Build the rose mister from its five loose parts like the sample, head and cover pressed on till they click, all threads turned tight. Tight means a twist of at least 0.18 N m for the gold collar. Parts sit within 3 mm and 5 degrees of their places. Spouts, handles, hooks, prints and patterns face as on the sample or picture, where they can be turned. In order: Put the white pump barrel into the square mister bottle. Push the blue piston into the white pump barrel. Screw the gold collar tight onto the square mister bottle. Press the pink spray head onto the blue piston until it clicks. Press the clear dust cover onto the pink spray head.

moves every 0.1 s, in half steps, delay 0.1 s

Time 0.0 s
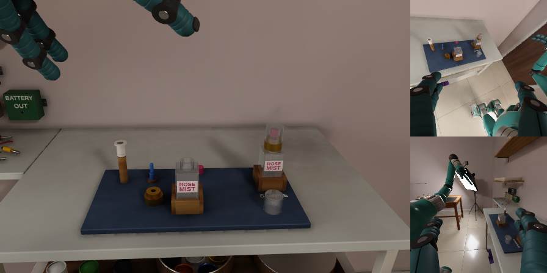C525 R595526342400507500500497600126t500425646i512574647m488574647e660588307 L481511321546573550588471462126t500575645i512426647m488426647e426529257

hold
B505502500
B516508500
B530515500
B539520500
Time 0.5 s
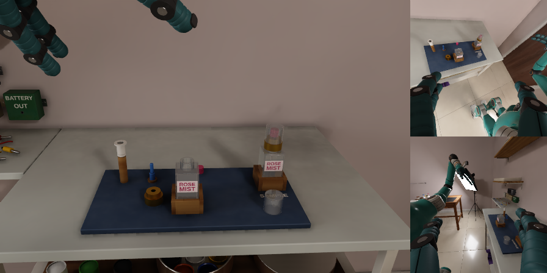C525 R594525346400507500500497600126t500425646i512574647m488574647e659588310 L479510325546573551588472462126t500575645i512426647m488426647e425529260

B540520500
B531516500
B517509500
hold
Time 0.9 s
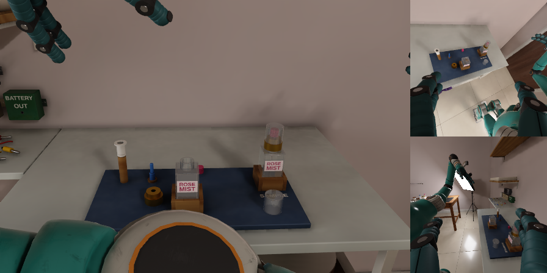C525 R588526365400507500500498600126t500425646i512574647m488574647e654588327 L473511343546573550588471462126t500575645i512426647m488426647e419529277

hold
hold
hold
hold
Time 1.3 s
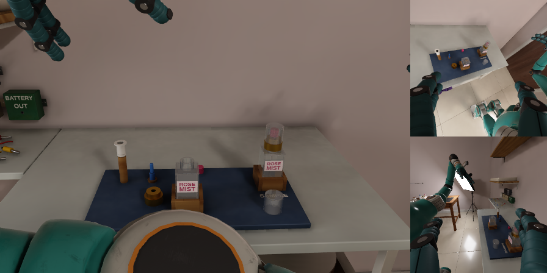C525 R588526363400507500500497600126t500425646i512574647m488574647e653588329 L473510342546573550588471462126t500575645i512426647m488426647e419529278

hold
hold
L499500510496498502500t500495500i500505500m500505500
L495506523492498507500t500488500i500512500m500512500
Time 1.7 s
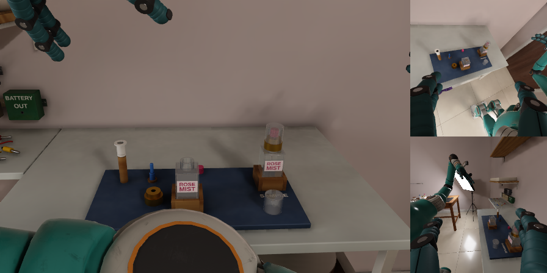C525 R588526363400507500500497600126t500425646i512574647m488574647e653588328 L473511342546573550588471462126t500575645i512426647m488426647e419529278

L491526541488496511500t500488500i500512500m500512500
L488546557484494513500t500490500i500511500m500511500
L484562570481494515500t500493500i500511500m500511500
L481570579480492518500t500494500i500511500m500511500
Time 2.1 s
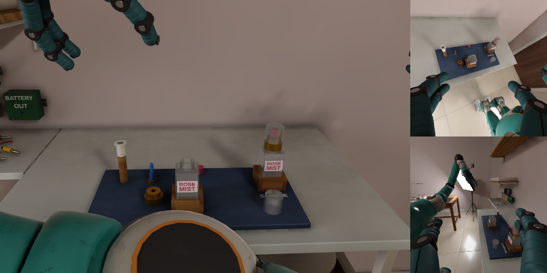C525 R588526364400507500500497600126t500425646i512574647m488574647e653588329 L471518353538582543591475468104t500561646i512440647m488440647e419526284

L481574583480492518500t500495500i500511500m500511500
L480574584480492518500t500494500i500511500m500511500
L480572584478492519500t500493500i500504500m500504500
L480572581478492519500t500492500i500504500m500504500
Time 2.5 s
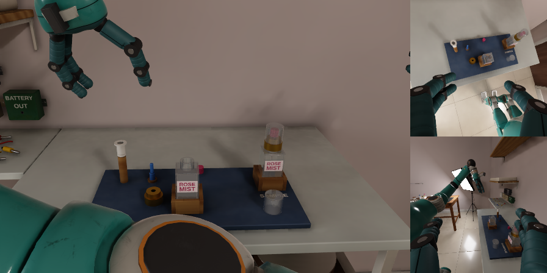C525 R588526364400507500500497600126t500425646i512574647m488574647e653588329 L466534371524592531596482477084t500554646i512454647m488454647e421523296

L481572583480492518500t500491500i500503500m500503500
L481574583480492518500t500499500i500504500m500504500
L481574583480492518500t500484498i500516498m500516498
L482572580480492518500t500498500i500501500m500501500e540520585
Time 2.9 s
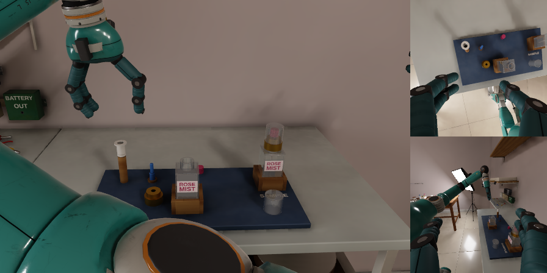C525 R588526364400507500500497600126t500425646i512574647m488574647e653588329 L461551389511598516598492484073t500547646i512457647m488457647e425526316

L483564573482494517500t500498500
L486552562485494515500t500504500
L491540546491496512500
L493524529495498507500
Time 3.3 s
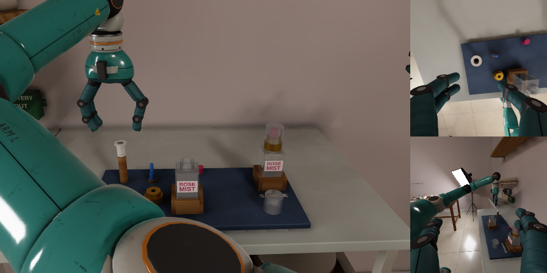C525 R588526364400507500500497600126t500425646i512574647m488574647e653588329 L457565403499600502599501490068t500543646i512458647m488458647e434531334

L496510514
hold
hold
hold
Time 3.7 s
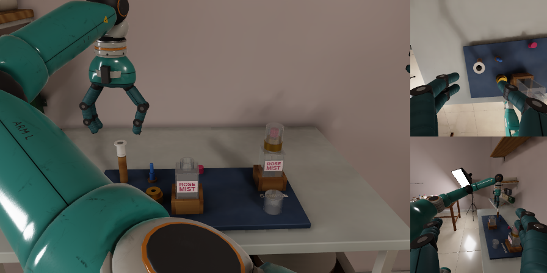C525 R588526364400507500500497600126t500425646i512574647m488574647e653588329 L457567406497600500599503490069t500544645i512458647m488458647e437533338

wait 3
L501508506t500491500i500508500m500508500
L501518515t500488500i500512500m500512500
L502528520t500488500i500512500m500512500
L503534519499498503500t500496500i500503500m500503500
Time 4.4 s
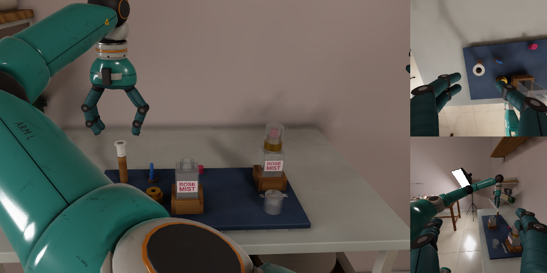C525 R588526364400507500500497600126t500425646i512574647m488574647e653588329 L457569408497600501599503490057t500537646i512463647m488463647e438533339

L503532514t500496499i500503499m500503499
L501526506500500500500t500497500i500504500m500504500
L499522503t500495500i500505500m500505500
L500518500i500505500m500505500
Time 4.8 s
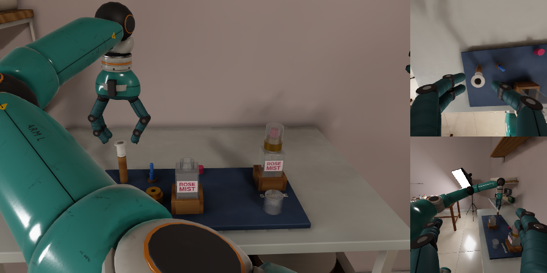C525 R588526364400507500500497600126t500425646i512574647m488574647e653588329 L457575411497600500600503491044t500531645i512469647m488469647e439536341

Lt500495500i500505500m500505500
Lt500495500i500505500m500505500
Lt500495500i500505500m500505500
Lt500495500i500505500m500505500
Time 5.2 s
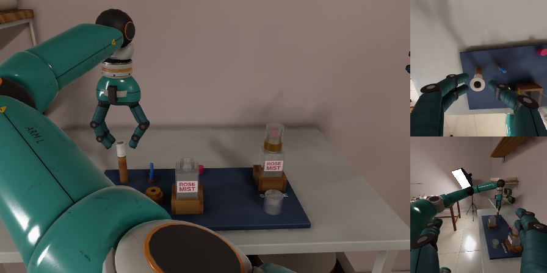C525 R588526364400507500500497600126t500425646i512574647m488574647e653588329 L457578411497600500600503491033t500525645i512475647m488475647e438536340

Lt500495500i500505500m500505500
Lt500496500i500505500m500505500
Lt500496500i500505500m500505500
Lt500501500i500505500m500501500
